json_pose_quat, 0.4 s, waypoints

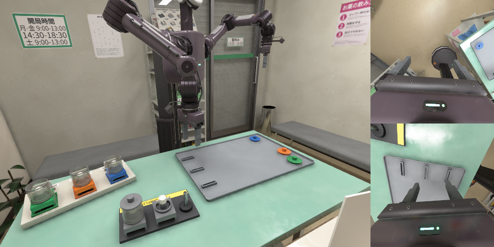R 230 -454 140, 0 0 -100, -85 52 0, 67. L 483 284 376, 0 0 -100, 0 -100 0, 110. Base. Camera 465 -1060 452, -37 86 -35, 93 38 -5
{"right": {"position": [0.230, -0.454, 0.140], "rotation": [0.002, -0.489, 0.872, 0.000], "gripper": 0.067}, "left": {"position": [0.483, 0.284, 0.376], "rotation": [0.001, -1.000, 0.000, 0.001], "gripper": 0.110}, "base": [0.000, 0.000, 0.000]}

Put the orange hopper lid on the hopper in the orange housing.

{"right": {"position": [0.354, -0.370, 0.116]}, "left": {"position": [0.483, 0.285, 0.376]}}
